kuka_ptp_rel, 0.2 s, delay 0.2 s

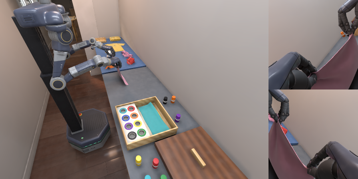R joints -36 -21 34 120 43 -43 -34, 425 -126 217, 40 23 -88, 77 44 47, 0, tips 15 41 125, 22 49 125, 9 52 127, -12 47 121, -27 49 110. L joints -47 -16 41 116 45 -47 -37, 438 92 218, 38 -28 -88, -71 53 -47, 0, tips 15 -50 120, 22 -57 127, 4 -54 125, -13 -48 122, -27 -50 109. Torso joints 722. Base. Camera 188 -1102 750, 29 72 -63, 92 -38 -1

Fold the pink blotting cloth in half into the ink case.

R: PTP_REL {A1 0.10, A2 7.61, A3 3.05, A4 1.17, A5 -3.05, A6 -9.99, A7 0.02}
L: PTP_REL {A1 1.10, A2 8.21, A3 2.35, A4 0.91, A5 -4.12, A6 -9.78, A7 -0.16}
